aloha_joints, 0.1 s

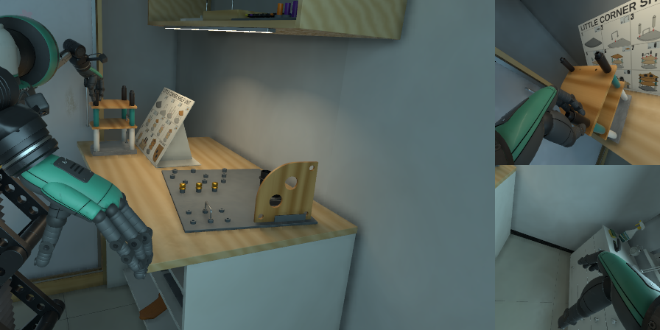R joints -4 54 42 103 64 -87 -12, 401 -549 1034, 0 0 -100, 100 0 0, 96, tips 15 -12 123, 21 106 124, 4 106 125, -13 107 122, -28 104 102. L joints -35 29 86 121 37 -94 25, 109 680 1040, 0 5 -100, -28 -96 -5, 11, tips 14 -34 123, 25 -60 125, 4 -60 125, -10 -43 56, -22 -42 51. Torso joints 302. Base. Camera 520 -1010 1303, 12 95 -29, 99 -10 8
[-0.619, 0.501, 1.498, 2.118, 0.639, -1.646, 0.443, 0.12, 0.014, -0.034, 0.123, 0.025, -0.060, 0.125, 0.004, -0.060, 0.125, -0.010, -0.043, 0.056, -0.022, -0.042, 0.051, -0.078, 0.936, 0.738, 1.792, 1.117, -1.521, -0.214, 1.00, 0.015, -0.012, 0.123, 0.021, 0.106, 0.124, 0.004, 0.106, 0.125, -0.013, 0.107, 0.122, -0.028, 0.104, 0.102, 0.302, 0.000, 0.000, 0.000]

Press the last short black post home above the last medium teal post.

[-0.619, 0.509, 1.506, 2.119, 0.646, -1.664, 0.445, 0.00, 0.019, -0.065, 0.109, 0.021, -0.043, 0.118, 0.005, -0.045, 0.118, -0.010, -0.043, 0.056, -0.022, -0.042, 0.051, -0.078, 0.937, 0.738, 1.791, 1.118, -1.521, -0.215, 1.00, 0.015, -0.012, 0.123, 0.021, 0.106, 0.124, 0.004, 0.106, 0.125, -0.013, 0.107, 0.122, -0.028, 0.104, 0.102, 0.302, 0.000, 0.000, 0.000]
